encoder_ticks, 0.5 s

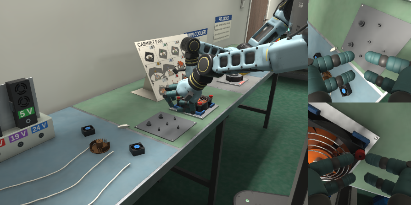R joints 34 -3 -30 76 18 -115 115, 474 -62 52, -14 -2 -99, 13 -99 1, 15, tips 19 -15 109, 19 16 109, -19 15 109, -19 -14 109. L joints 71 69 -94 111 -120 35 -124, 531 235 101, 53 -31 -79, -84 -13 -52, 14, tips 19 15 108, 19 -15 109, -19 -15 109, -19 15 109. Torso joints 781. Base. Camera 428 1044 462, 19 -90 -39, -98 -21 0
2437,2012,1708,2912,2252,744,3358,15,19,-15,109,19,16,109,-19,15,109,-19,-14,109,2855,2836,974,3309,687,2451,634,14,19,15,108,19,-15,109,-19,-15,109,-19,15,109,781,0,0,2048

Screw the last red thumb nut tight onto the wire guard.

2444,2095,1665,3056,2366,740,3437,36,19,-26,111,19,26,111,-19,26,110,-19,-26,110,2855,2837,975,3310,686,2452,635,13,19,15,109,19,-15,110,-19,-15,109,-19,15,109,781,0,0,2048
